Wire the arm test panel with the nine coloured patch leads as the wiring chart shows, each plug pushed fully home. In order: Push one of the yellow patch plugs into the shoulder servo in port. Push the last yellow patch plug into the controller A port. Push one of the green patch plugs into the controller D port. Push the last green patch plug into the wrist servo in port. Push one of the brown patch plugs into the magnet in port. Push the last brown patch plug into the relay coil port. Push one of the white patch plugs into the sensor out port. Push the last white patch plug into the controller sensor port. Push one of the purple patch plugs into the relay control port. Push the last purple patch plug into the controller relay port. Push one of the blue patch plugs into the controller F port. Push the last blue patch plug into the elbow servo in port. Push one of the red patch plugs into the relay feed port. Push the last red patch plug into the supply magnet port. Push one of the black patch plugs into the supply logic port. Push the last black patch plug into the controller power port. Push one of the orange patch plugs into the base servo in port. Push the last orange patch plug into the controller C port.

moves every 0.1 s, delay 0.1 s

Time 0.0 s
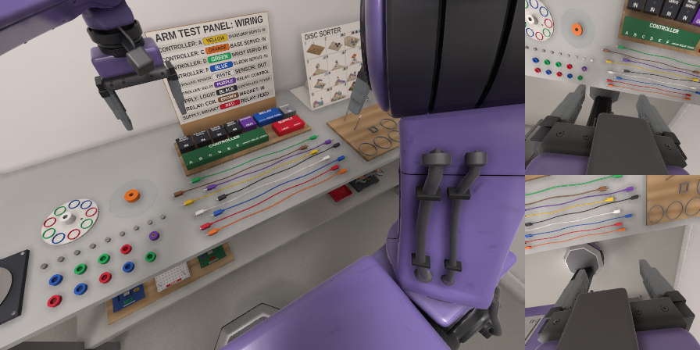C552 R561572356500600500588500548094e526508280 L447568339500600500588500548094e439520255 E472552

hold
R499501500
R497504500499500501500
R494511500496501502500e506499505
R489520499493502503500e512498509
R483529499490502504500e518497512
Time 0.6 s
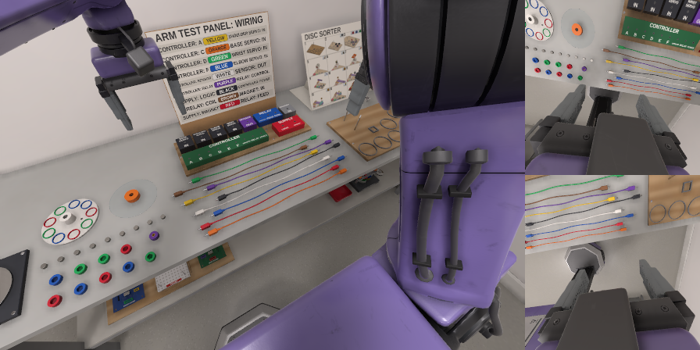C552 R560573356499600498588502547094e526508281 L447568339500600500588500548094e439520255 E472552

R476537498488503506500e523497516
R468543495486503507500e528497520
R459547492484503508500e533498523
R450548488482502509500e539500525
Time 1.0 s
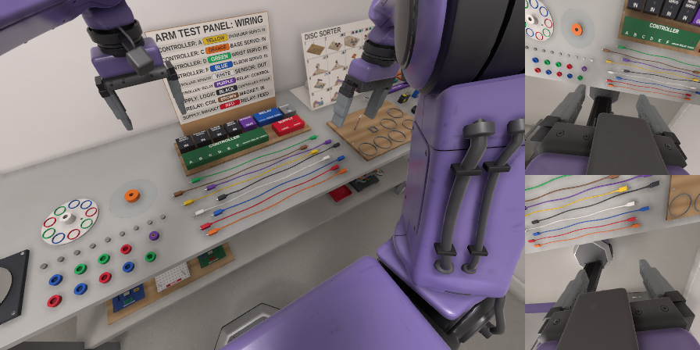C552 R553584355493599486589512544094e532507285 L447568339500600500588500548094e439520255 E472552

R440545483481501510500e544502527
R431539479482500511500e549505528
R423529475483500512500e553508528
R417516471485499513500e557512528
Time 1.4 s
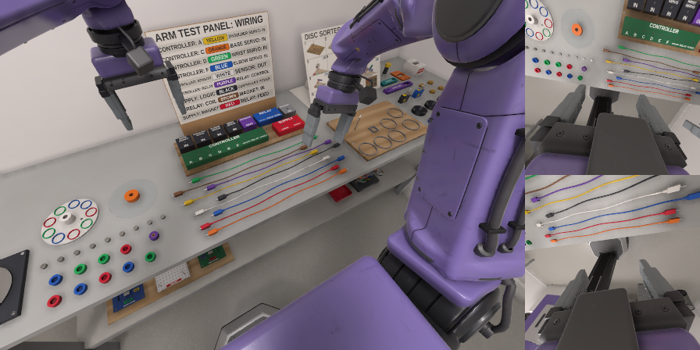C552 R536598350484593467588529539094e543507293 L447568339500600500588500548094e439520255 E472552

R417504467487498512500e559517527
R429499463490494506500e556521527
R450500463497489496500e551525527
R467502469506486489500e546528527
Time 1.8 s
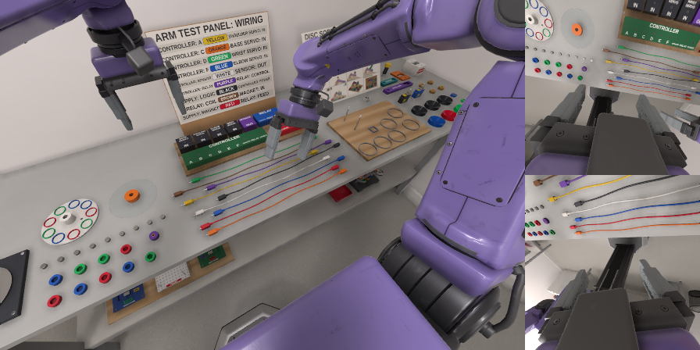C552 R513601340477586454583542536094e560511301 L447568339500600500588500548094e439520255 E472552

R480502478514485488500e545533526
R492501483517485491500e549540525
R503501488519487495500e554547523
R511499494520489498500e556553519
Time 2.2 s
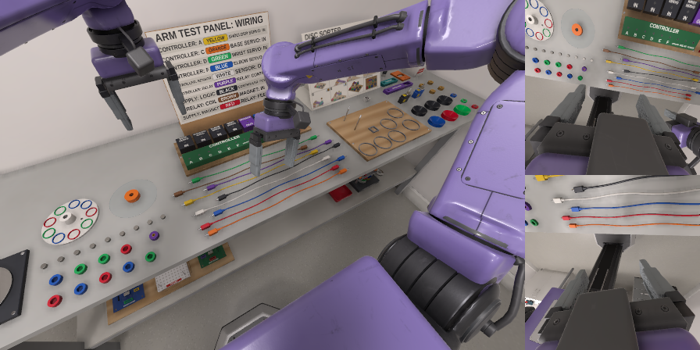C552 R507602332495592461580527553094e573520309 L447568339500600500588499548094e439520255 E472552

R514497503523493501500e555556514
R514492512526498504500e551556507
R514487521528503506500e547554501
R514483526529507508500e542551496
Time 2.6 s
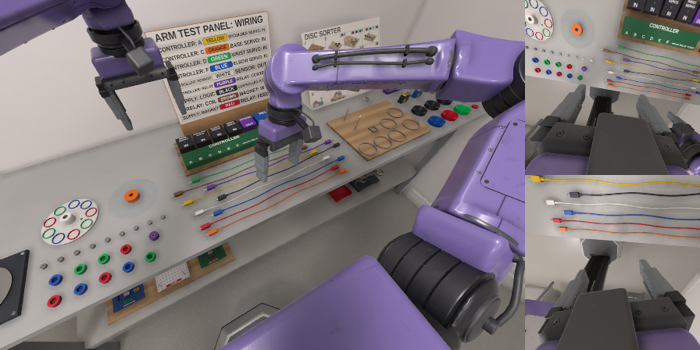C552 R510601332496599484575514564094e589536314 L447568339500600500588500548094e439520255 E472552

R515480529528511509500e536547493
R517479529526513509500e531543491
R517478528523513509500e526536489
R517480524520513508500e521531489
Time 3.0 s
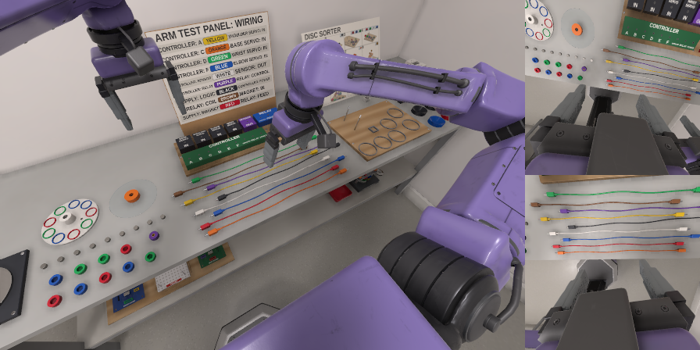C552 R515595341487598513581503558094e601551313 L447568339500600500588500548094e439520255 E472552

R514482520516511506500e516524491
R511487514512509505500
R507492509
hold
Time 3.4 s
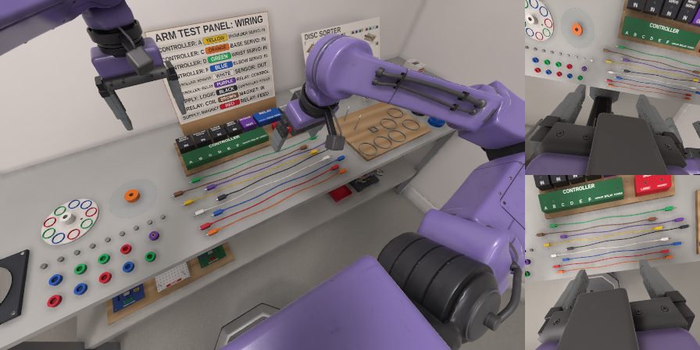C552 R519590347482594531587500549094e607559310 L447568339500600500588500548094e439520255 E472552

R502498502
hold
hold
hold
L491503490502500501485
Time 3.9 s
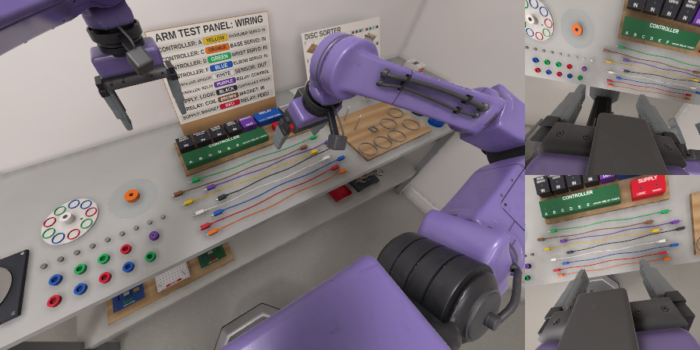C552 R520589348482593533588500548094e608560309 L447568339500600500588500548094e439520255 E472552

L482506480503500502471
L469511467505500503500
L461513457507500503485
L455516451508500504500
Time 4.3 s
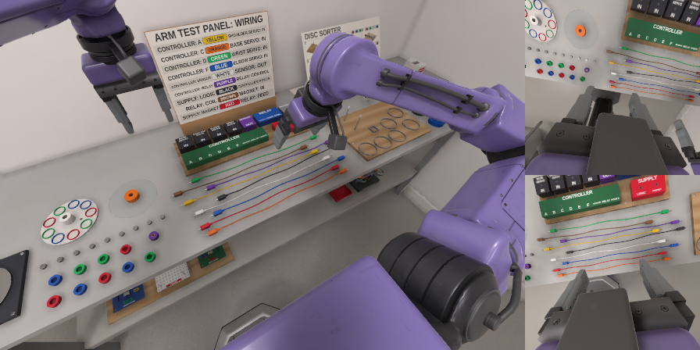C552 R520589348482593533588500548094e608560309 L443570334499600503588500548065e437516249 E472552

L453517448508500504485
L452518447508500505500
L452518446508500505486e471485438
L452518446508500505500e458494437
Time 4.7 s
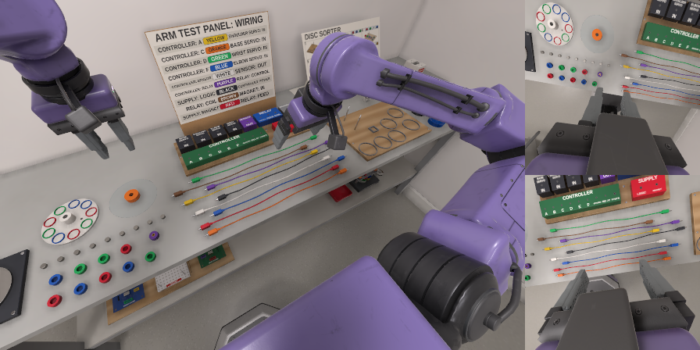C552 R520589348482593533588500548094e608560309 L429575320495599511588499548035e431506231 E472552

L452519445507501505500e436509435
R499500499 L452519446507501505500e418527434
L453519447508501505500e407547434
L454518449508500505500e407566434
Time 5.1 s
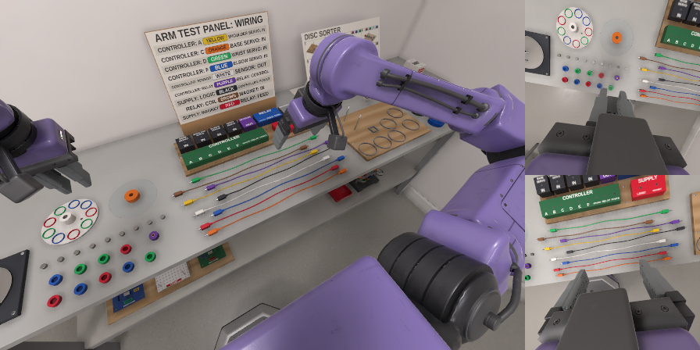C552 R520589348482593533588500548094e608560309 L415580304490598519588500548021e415507212 E472552

L455517451508500505500e416581437
L458516455507499505500e431589445
L462514461506499504500e447589453
L468512467505499504500e463582464
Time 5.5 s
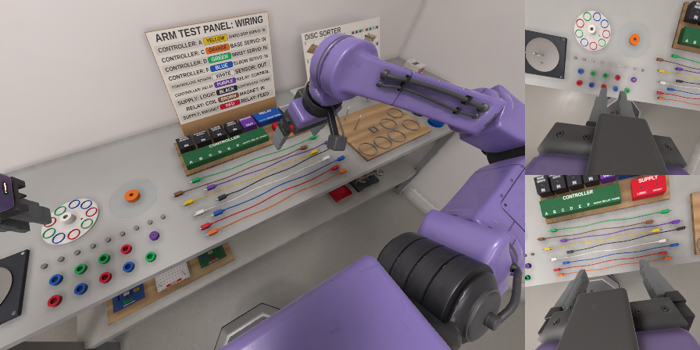C552 R520589348482593533588500548094e608560309 L402586288486595528588499547021e389528192 E472552

L474509474504499503500e476569473
L482506483e487545484
Le493526492
hold
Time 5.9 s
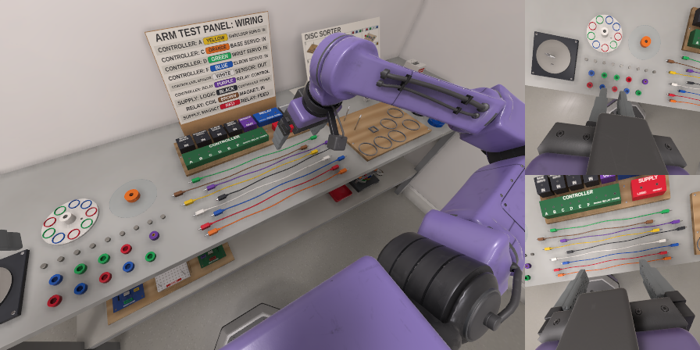C552 R520589348482593533588500548094e608560309 L394589280483593534588499547021e380551182 E472552

L498501498
hold
hold
E502500
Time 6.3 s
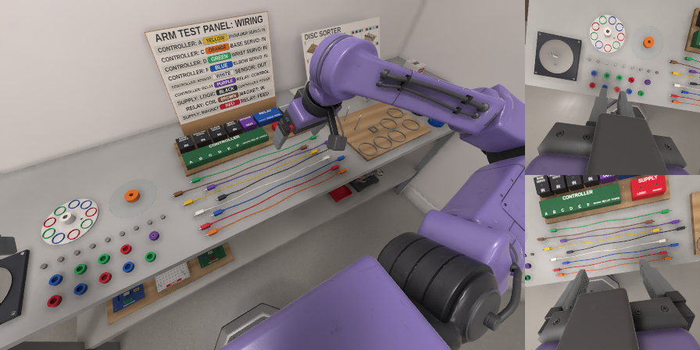C552 R520589348482593533588500548094e608560309 L392589278482593533588500547021e379553181 E472552

E519500
E548499
E579498
E598498
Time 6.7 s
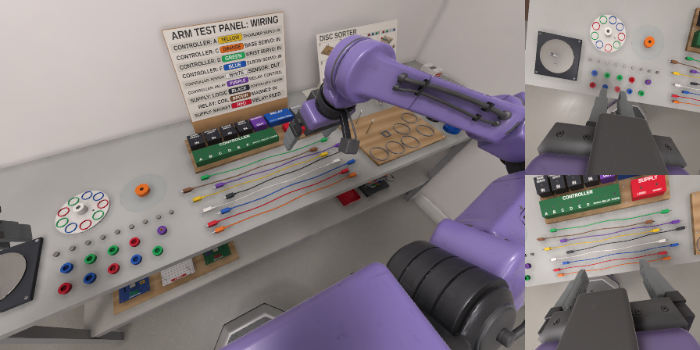C552 R531589345485593534592500540094e615560299 L397589288485593535592500539021e375553193 E477552

E596498
E571499
hold
hold
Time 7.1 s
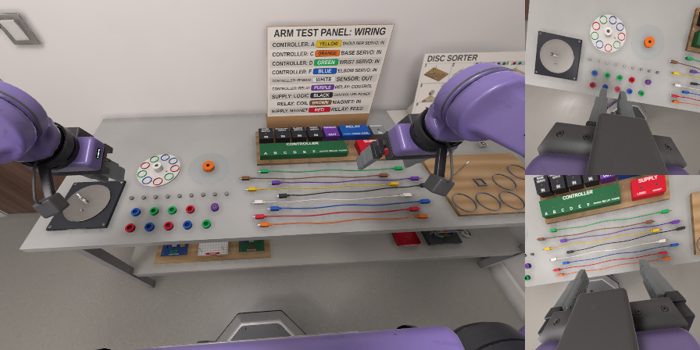C552 R569590327498593537600500505094e632561254 L424589321499593537600500504021e370554239 E498552

hold
hold
hold
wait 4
R503502502498497497485
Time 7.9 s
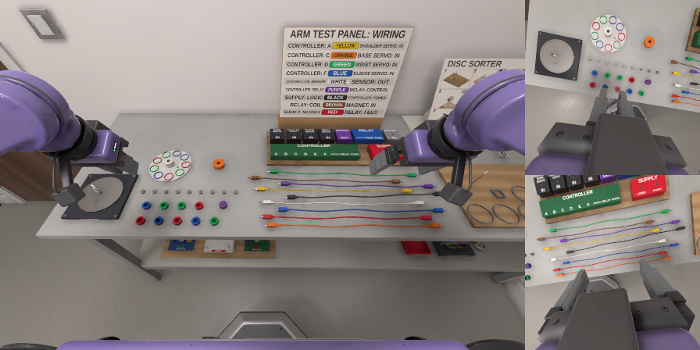C552 R573590325499593537600500501094e633561249 L428589324500593538600500500021e370554244 E500552

R507506504495494495470
R511510507491490491500
R515513509488487489485
R517514511487484487500
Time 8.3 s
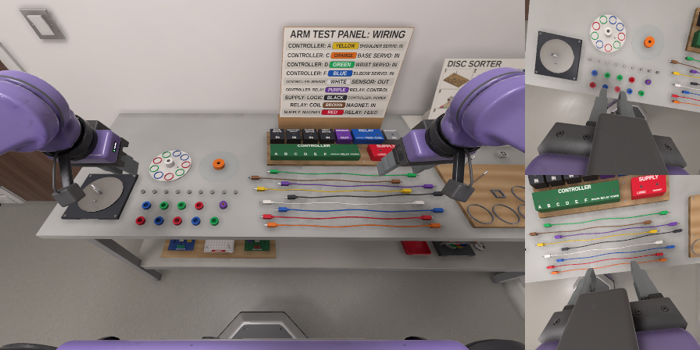C552 R575591326502595532600495507050e632559251 L428589324500593538600500500021e370554244 E500552

R517514511486483486485
R518515511486483486500
R518515511486483486485
R518515511486483486500
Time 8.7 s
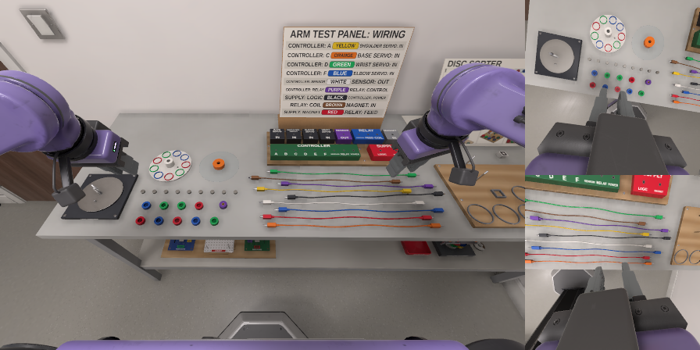C552 R580596329511597520595484526020e630555256 L428589324500593538600500500021e370554244 E500552

R518515511486483486500
R518515511486483486500
R518515511486483486500
R518515511486482486500
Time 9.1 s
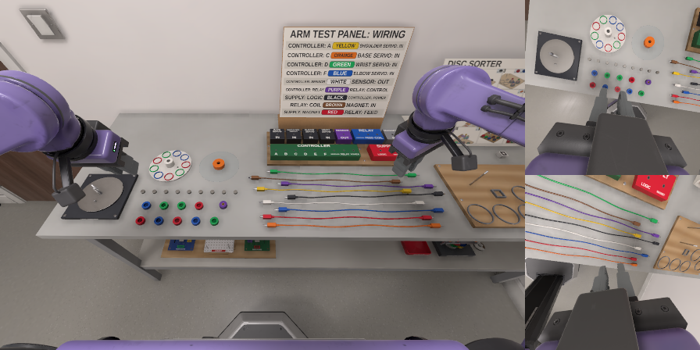C552 R585600333523597508586476545019e626551262 L428589324500593538600500500021e370554244 E500552

R518516511486482486500
R518516511486482486500e488499522
R518515511486483485500e488501522
R517515511486483485500
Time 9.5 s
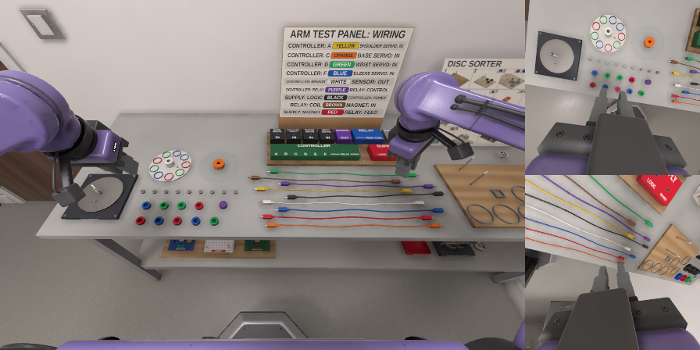C552 R591605336536593500572472564019e622549269 L428589324500593538600500500021e370554244 E500552

R517515512486483486500
R517515512486483486500
R518515511486483486500
R518515511486483486500
